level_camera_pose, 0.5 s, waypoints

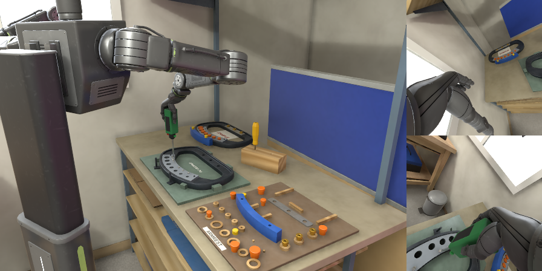R -150 376 1275, 2 100 5, -76 -1 64, 36, tips 13 11 105, 18 60 106, 3 59 106, -10 59 102, -23 53 92. L -523 120 1420, 1 100 0, -54 0 -84, 81, tips 13 10 103, 18 -89 104, 3 -90 105, -11 -90 102, -24 -88 86. Base. Camera 609, -1 33 94, 100 2 0
R463594569502600505424499564036t500500500i500500500m500500500r500500500l500500500 L369530605501600500446500416081t500500500i500500500m500500500r500500500l500500500 B500500500

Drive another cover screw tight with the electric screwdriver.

R462596569502600505424499564021t500541485i499477492m500487495r501494499
